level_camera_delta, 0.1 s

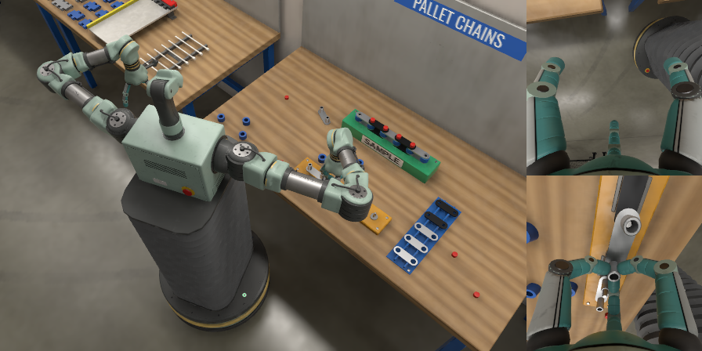R 220 1403 920, 3 100 -4, -86 0 -51, 12, tips 0 -14 132, 12 7 132, -12 7 132. L -543 1284 1288, 0 100 0, 93 0 -36, 142, tips 0 82 147, 71 -41 147, -71 -41 147. Base. Camera 2294, -3 83 56, 100 4 0

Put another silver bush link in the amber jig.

R500504500500499500488t500513490i479491482m520489483 L500500500500500500500 B500500500
